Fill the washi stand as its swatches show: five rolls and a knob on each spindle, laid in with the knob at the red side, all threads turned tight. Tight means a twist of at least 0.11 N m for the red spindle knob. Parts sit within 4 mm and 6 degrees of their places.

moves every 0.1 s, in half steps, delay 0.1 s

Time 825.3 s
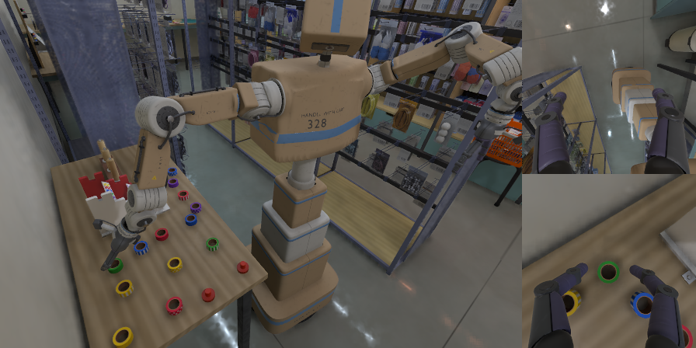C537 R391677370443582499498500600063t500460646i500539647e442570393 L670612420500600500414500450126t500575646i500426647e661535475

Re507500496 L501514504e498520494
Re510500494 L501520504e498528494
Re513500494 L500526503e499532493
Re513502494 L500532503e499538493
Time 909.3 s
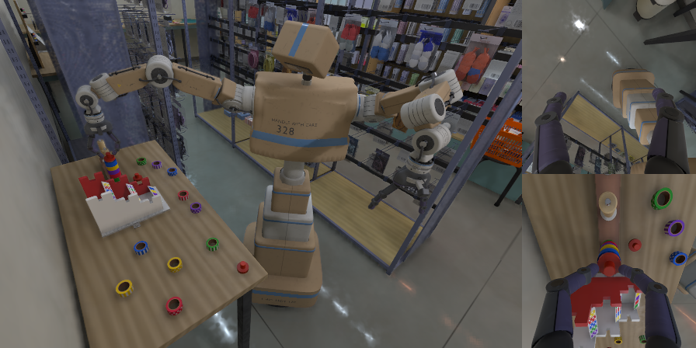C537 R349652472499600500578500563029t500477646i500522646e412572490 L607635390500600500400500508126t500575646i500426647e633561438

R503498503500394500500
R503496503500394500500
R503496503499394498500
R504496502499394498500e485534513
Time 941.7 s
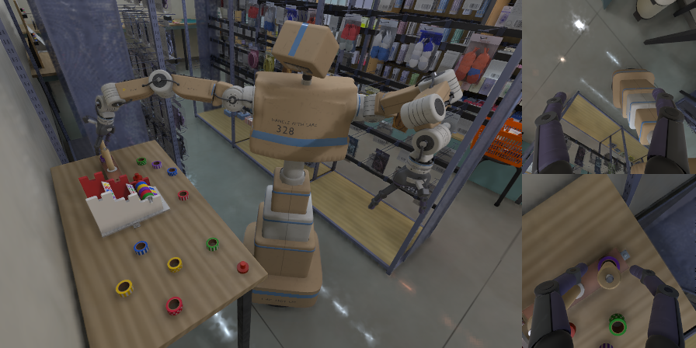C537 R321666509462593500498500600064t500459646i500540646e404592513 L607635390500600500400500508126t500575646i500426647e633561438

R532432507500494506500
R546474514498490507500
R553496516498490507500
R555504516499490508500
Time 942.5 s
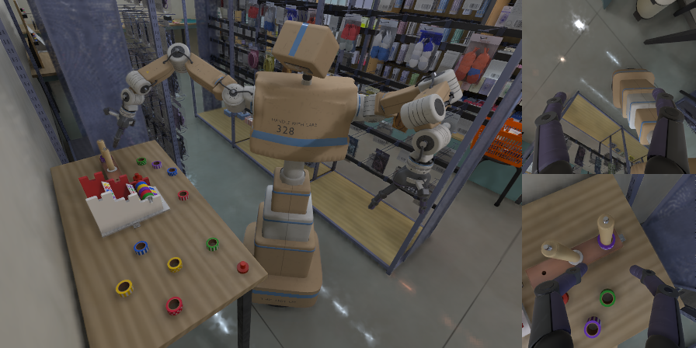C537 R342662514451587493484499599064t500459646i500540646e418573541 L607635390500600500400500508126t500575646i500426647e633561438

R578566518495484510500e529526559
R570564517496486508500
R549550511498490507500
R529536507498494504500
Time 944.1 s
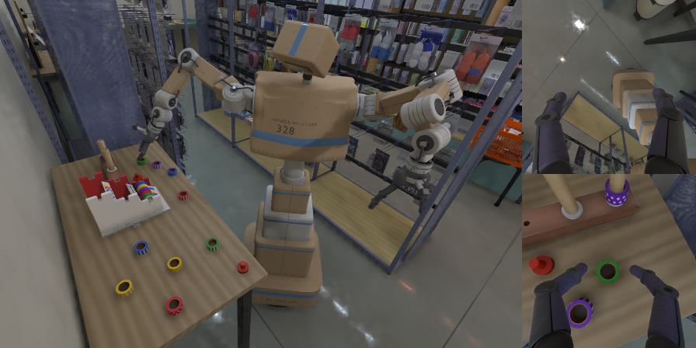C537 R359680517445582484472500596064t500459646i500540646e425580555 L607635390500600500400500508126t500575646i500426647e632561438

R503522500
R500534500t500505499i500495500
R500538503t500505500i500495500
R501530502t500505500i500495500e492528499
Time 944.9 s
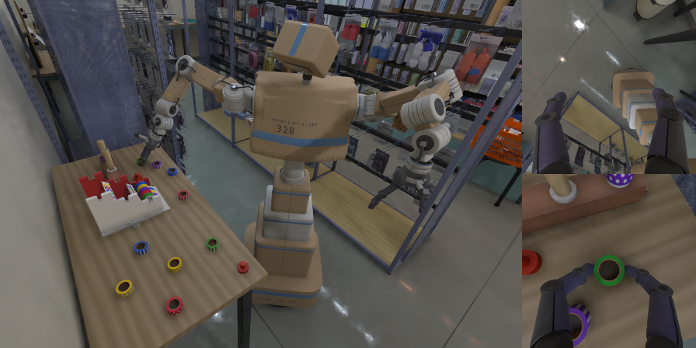C537 R359690517445582484472500596043t500470646i500530647e422588554 L607635390500600500400500508126t500575646i500426647e633561438

Rt500502499i500497499
R501494502t500506498i500490497
R498480501500498500500t500510497i500484495
R492462499t500511497i500484496
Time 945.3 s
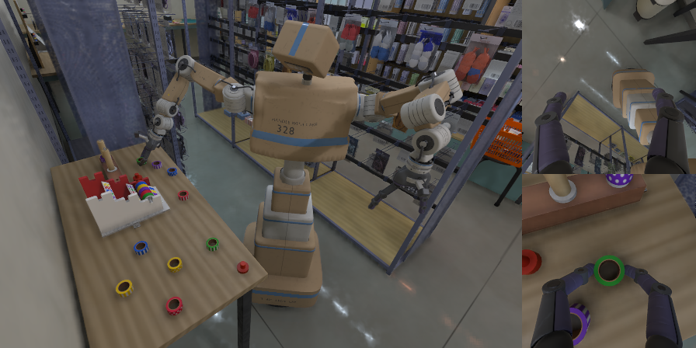C537 R359689517445582484472500596039t500472646i500528646e422587554 L607635390500600500400500508126t500575646i500426647e632561438

R479442497498496501500t500511497i500484496
R466426494498492501500
R454420492500490500500
R445416491500488500500e500470484
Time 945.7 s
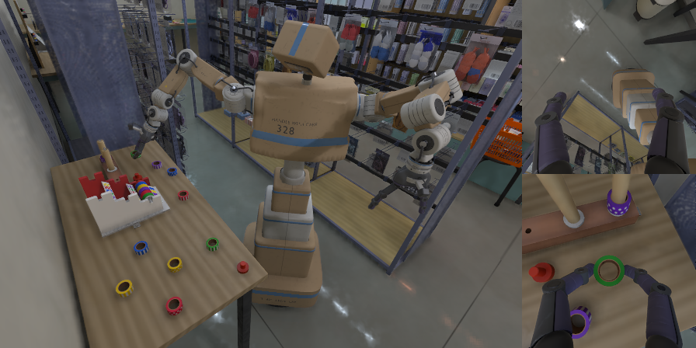C537 R353677516445582481468500595038t500473646i500527646e423581554 L608635390500600500400500508126t500575646i500426647e632561438

R443416491500488500500e499474483
R441414489498488501500e493476477
R440418488498486501500e487480469
R437426488500486500500e479490463
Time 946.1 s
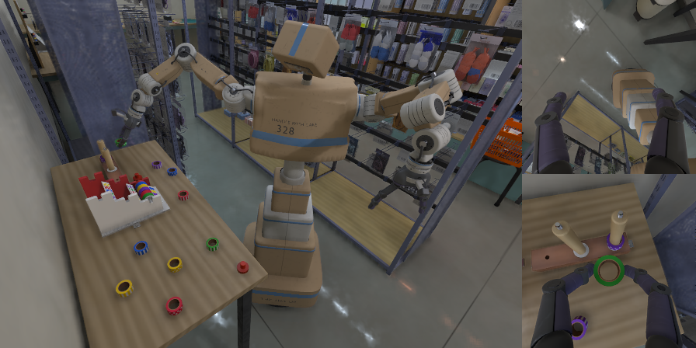C537 R341660513448582477460500592038t500473646i500527646e423575550 L607635390500600500400500508126t500575646i500426647e632561438

R429440487500486500500
R429460487498486501500
R444484490500488503500
R461498494500492503500
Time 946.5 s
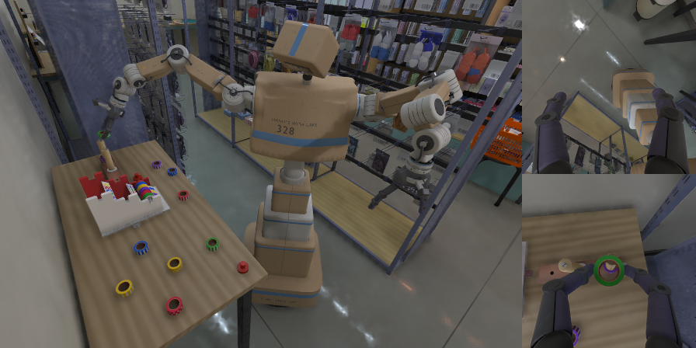C537 R326650510451582471450501587038t500473646i500527646e417575541 L607635390500600500400500508126t500575646i500426647e632561438

R482500500
R494498502
hold
hold
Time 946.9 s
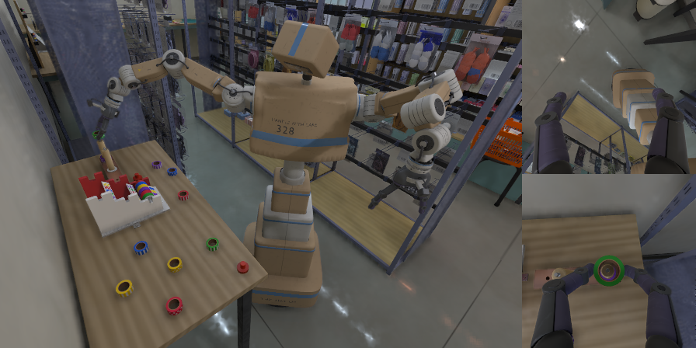C537 R322650509451582470448500586038t500473646i500527646e413578536 L607635390500600500400500508126t500575646i500426647e633561438

hold
R502508499
R500520497
R500526497
R500528500
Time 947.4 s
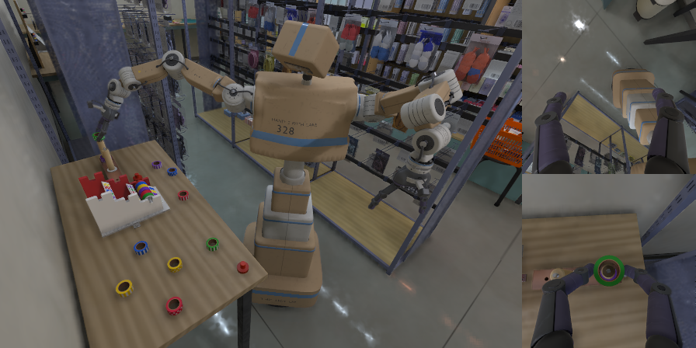C537 R322653509451582470448500586038t500473646i500527646e413580536 L607635390500600500400500508126t500575646i500426647e633561438

R501538502
R503550503
R503568503
R503574503
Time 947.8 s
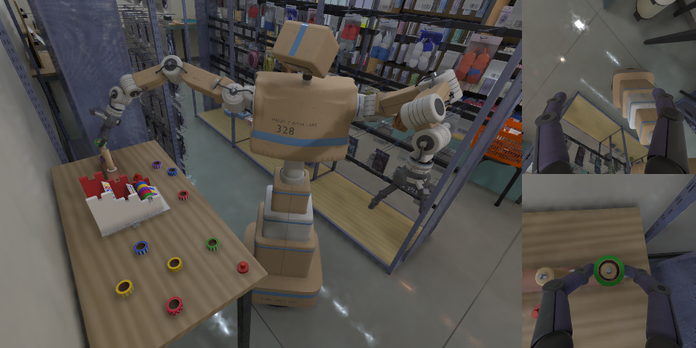C537 R322662509451582470448500586038t500473646i500527646e411585536 L607635390500600500400500508126t500575646i500426647e633561438

R503566500
R503544500
R504520502
R504504502
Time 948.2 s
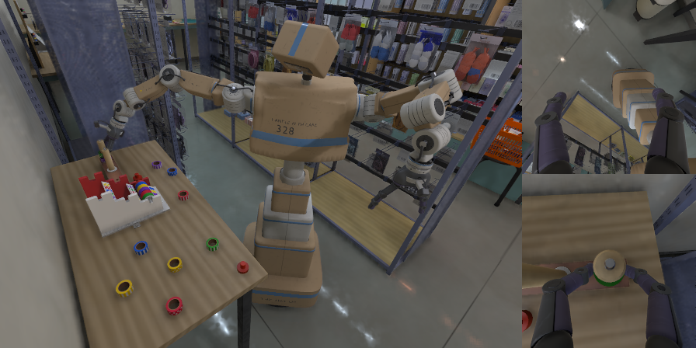C537 R321676508451582470448500586038t500473646i500527646e409593534 L607635390500600500400500508126t500575646i500426647e633561438

R504498502502498499500
R501498502
R501498502500500500500
hold
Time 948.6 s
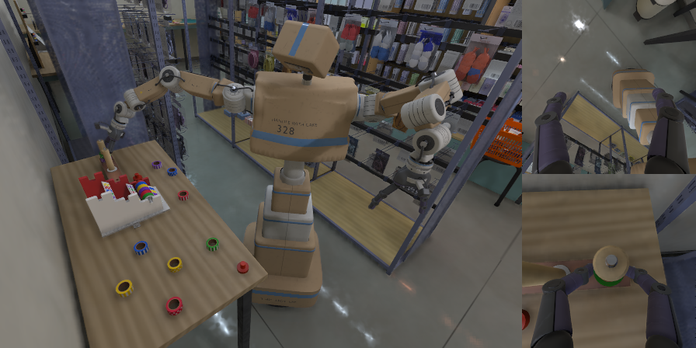C537 R322676509451582470448500585038t500473646i500527646e408594533 L608635390500600500400500508126t500575646i500426647e633561438

hold
Rt500508498i500488497
R501496502t500503499i500496499
R501494502t500499500i500501500
R503488500t500497500i500503500
R504472502t500495500i500505500
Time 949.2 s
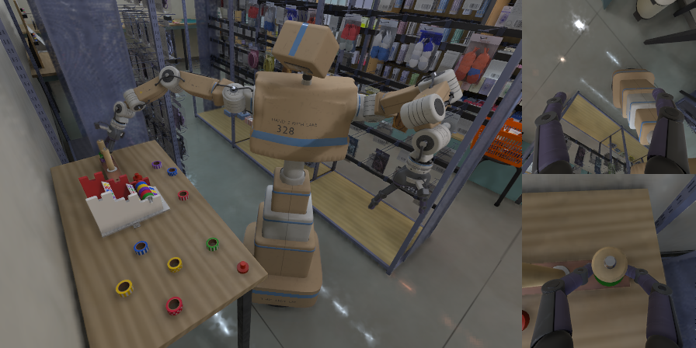C537 R321676509451582470448500585041t500471646i500529646e409594534 L607635390500600500400500508126t500575646i500426647e633561438

R503450503t500488500i500512500
R504422505t500490500i500510500
R508402501500502500500
R527404498500512500500
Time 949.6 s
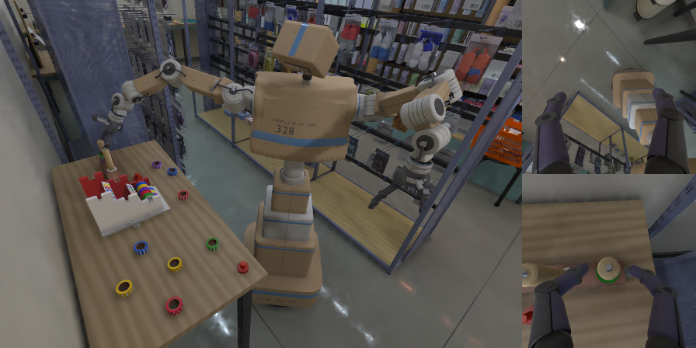C537 R322664509451582470448500586062t500460646i500539646e410587535 L607635390500600500400500508126t500575646i500426647e633561438

R550420491500522500500
R572452489500530500500
R585482489499536498500
R589508488499540498500
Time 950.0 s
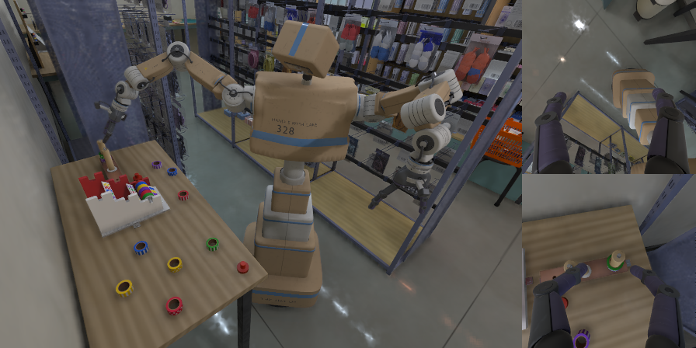C537 R333651507446582480464499593064t500459646i500540646e418572540 L608635390500600500400500508126t500575646i500426647e633561438

R588522489500540500500
R588530489500540500500
R589532488499540498500e490500482
R588532486499540498500e480506470
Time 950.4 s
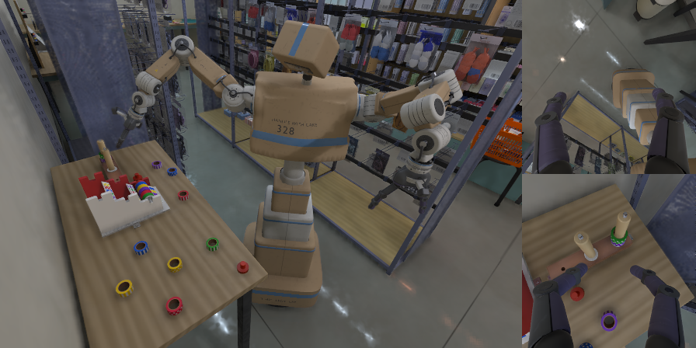C537 R351656504442582496492500600065t500459646i500540646e422566541 L607635390500600500400500508126t500575646i500426647e632561438

R589532488500540500500
R586532487502540499500
R586532487500540497500
R586532487500542500500e458534413
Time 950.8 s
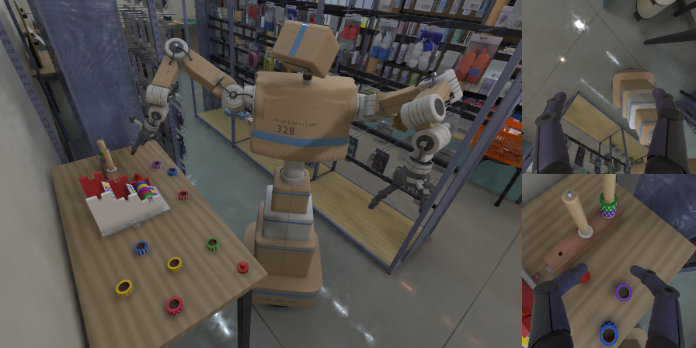C537 R369663501444582512521500598065t500459646i500540646e417567533 L607635390500600500400500508126t500575646i500426647e633561438

R588532489500542500500e463532398
R586534490502542499500e469534392
R584534492500542497500e479540397
R582534491500540500500e487540398
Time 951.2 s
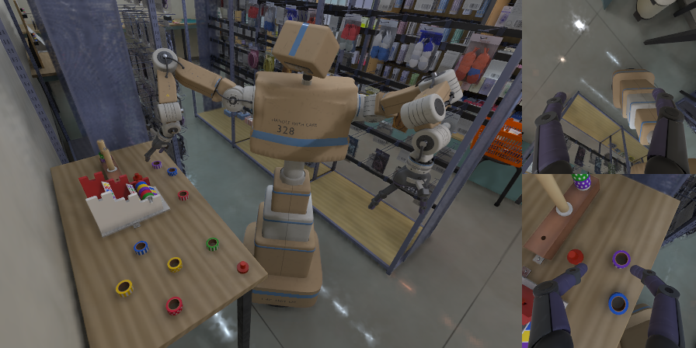C537 R386670499449582528548500588065t500459646i500540646e409573514 L607635390500600500400500508126t500575646i500426647e633561438

R577532492500538500500e497532403
R560532494499528498500e505522420
R539530496499518498500e508510441
R520522499499510498500e511502457
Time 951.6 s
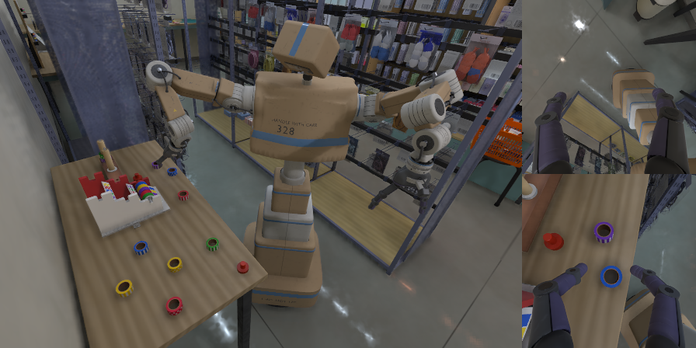C537 R400677497457582539567500575065t500459646i500540646e408579495 L607635390500600500400500508126t500575646i500426647e633560438

R510508499e509496474
hold
hold
hold
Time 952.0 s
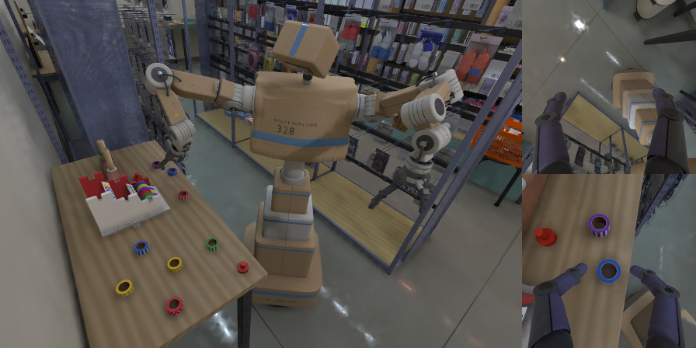C537 R402680497458582540569500573065t500459646i500540646e410579489 L607635390500600500400500508126t500575646i500426647e633560438

R503510503t500505500i500495500e506502482
R503522503e510504468
R503534503500502500500t500505500i500495500e514512454
R503538500t500505500i500495500e512518456
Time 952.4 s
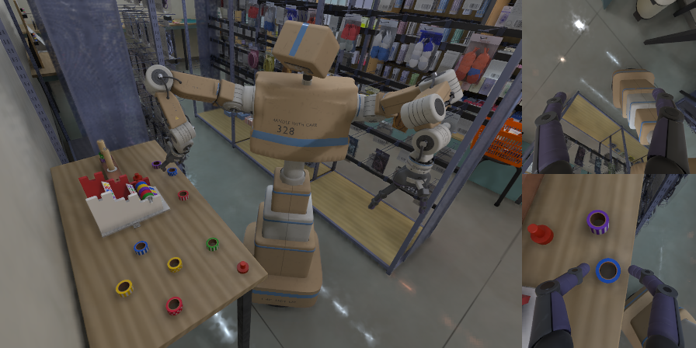C537 R402683497458582540569500572057t500463646i500536646e410580486 L607635390500600500400500508126t500575646i500426647e633561438

R501532502t500505500i500495500e509518467
R501518502t500505500i500496500e501516489
R501506502t500504500i500496500e500506494
Rt500504500i500496500e502502496
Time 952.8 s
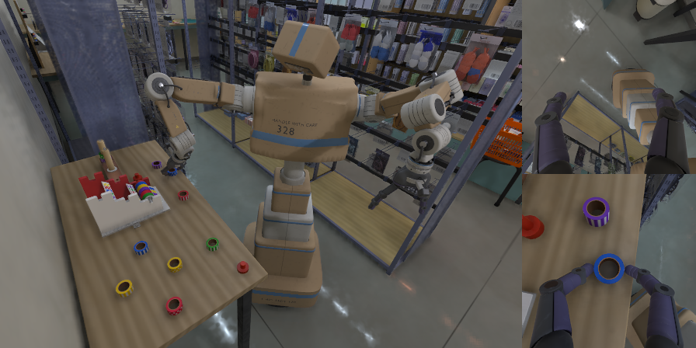C537 R402690497459582540570500572046t500469646i500532646e412583479 L607635390500600500400500508126t500575646i500426647e633560438

Rt500504500i500496500
Rt500504500i500496500
R501494502t500502499
R493478504t500506498i500489497
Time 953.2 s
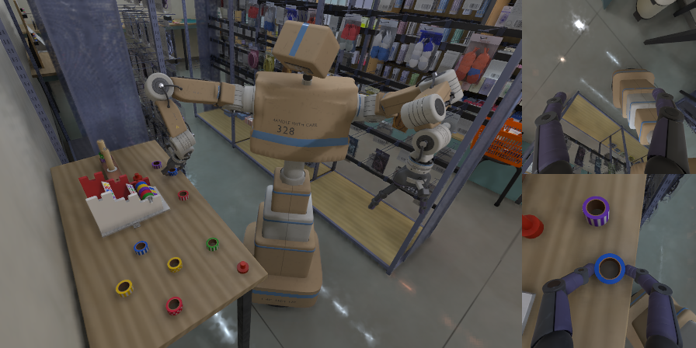C537 R402690497459582540569500572041t500472646i500529647e412584479 L607635390500600500400500508126t500575646i500426647e633560438

R481460505500498500500t500510497i500483495
R454446507498494501500
R429440512498492501500t500511497
R411438515500492500500
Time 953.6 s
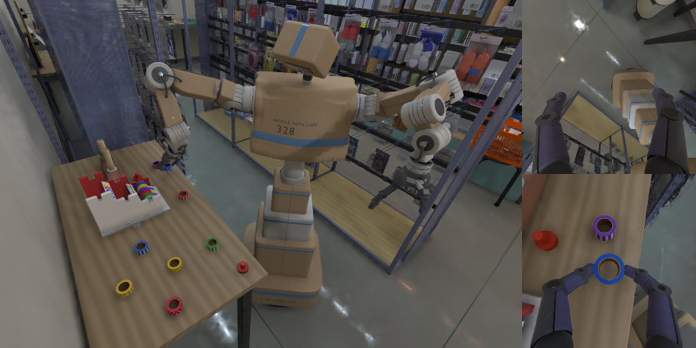C537 R395682498458582538567500574038t500473646i500527646e411577487 L607635390500600500400500508126t500575646i500426647e633560438

R404438516501492502500
R401440516501490502500
R402442514501490502500e519460529
R402442514500490503500e517468520
